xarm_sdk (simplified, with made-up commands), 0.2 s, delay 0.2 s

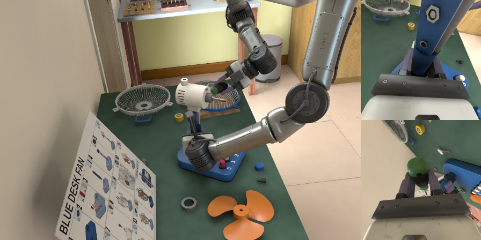R 136 -107 171, 62 -54 -56, -9 67 -74, 32. L 322 -29 93, -52 -82 -26, -84 54 0, 34. Base. Camera 898 770 812, -45 -70 -55, -80 59 -9
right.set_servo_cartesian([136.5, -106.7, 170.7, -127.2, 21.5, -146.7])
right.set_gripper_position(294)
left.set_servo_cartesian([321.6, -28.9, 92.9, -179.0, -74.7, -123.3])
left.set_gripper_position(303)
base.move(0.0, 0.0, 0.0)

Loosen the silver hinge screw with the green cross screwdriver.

right.set_servo_cartesian([123.9, -108.8, 113.5, -159.7, 29.6, -178.7])
right.set_gripper_position(0)
left.set_servo_cartesian([321.3, -29.0, 93.5, -179.0, -74.8, -123.3])
left.set_gripper_position(0)
base.move(-0.1, 0.0, 0.0)
